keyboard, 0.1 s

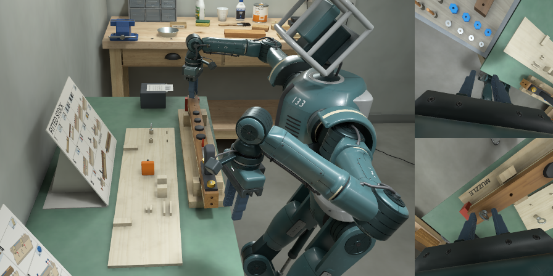R -33 748 1810, 0 100 0, -28 0 -96, 34. L 75 620 855, -14 99 5, -38 -10 92, 36. Base. Camera 1733, 1 47 88, 100 -3 0

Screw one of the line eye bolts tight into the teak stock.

R> q12
